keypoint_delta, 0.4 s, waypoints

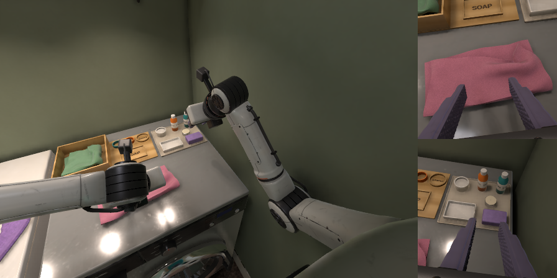R -41 345 501, -33 70 63, 89 0 46, 36. L -207 452 302, -28 82 50, 87 0 49, 68. Head -27 40. Camera 522, 0 64 77, 100 0 0

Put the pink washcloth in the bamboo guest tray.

R500500500 L478549541491500500496500492 E501499
